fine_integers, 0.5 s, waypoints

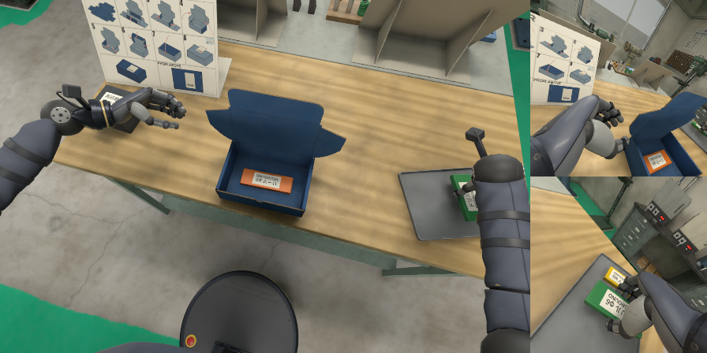R 604 -521 905, 1 0 -100, 34 -94 0, 44, tips 16 16 124, 21 76 126, 4 75 125, -13 75 122, -28 72 109. L 544 253 1035, 3 -88 -47, -100 -3 0, 26, tips 15 -26 124, 21 -67 125, 4 -67 125, -13 -68 121, -27 -70 109. Base. Camera 254 -60 1527, 37 11 -92, 28 -96 -1
60403,-52142,90476,30934,5456,110,4412,1616,1647,12442,2105,7575,12570,384,7541,12546,-1271,7497,12179,-2751,7173,10944,54351,25251,103525,15862,-15386,9581,2622,1484,-2601,12395,2077,-6710,12518,381,-6735,12521,-1273,-6773,12148,-2731,-6956,10938,0,0,0

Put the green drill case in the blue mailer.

56186,-43165,94292,29753,10044,34,2909,1514,4645,11642,2071,5815,12224,425,6479,12304,-1198,7063,12093,-2755,7154,10944,54307,25295,103539,15860,-15386,9590,2589,1479,-2596,12396,2074,-6657,12520,382,-6656,12522,-1270,-6741,12145,-2828,-6908,10925,-4,-1,3
